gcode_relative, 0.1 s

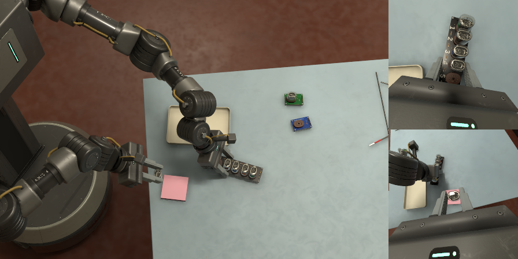R 637 18 194, 60 37 -71, 52 -85 0, 28. L 758 205 19, 49 12 -86, 23 -97 0, 49. Camera 1062 -454 1783, -23 36 -90, 86 51 -1

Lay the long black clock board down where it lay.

T1 G91 G1 X0.0 Y0.0 Z0.0 A0.0 B0.0 C0.0 S0.0
T2 G91 G1 X10.7 Y4.9 Z-0.7 A0.0 B-0.1 C-1.6 S39.3
